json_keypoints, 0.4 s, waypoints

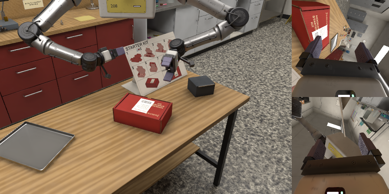R 209 -44 253, -73 68 0, -59 -64 -50, 94. L 364 222 225, 88 -31 -37, 35 -12 93, 94. Base. Camera 1413 193 740, -84 -6 -53, -7 100 0
{"right": {"points": [297.2, -125.3, 252.6, 242.6, -7.6, 281.0, 175.6, -80.1, 224.0]}, "left": {"points": [258.6, 258.9, 269.7, 383.8, 215.2, 277.7, 343.5, 229.3, 172.0]}, "base": [0.0, 0.0, 0.000]}

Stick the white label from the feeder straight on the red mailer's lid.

{"done": true}
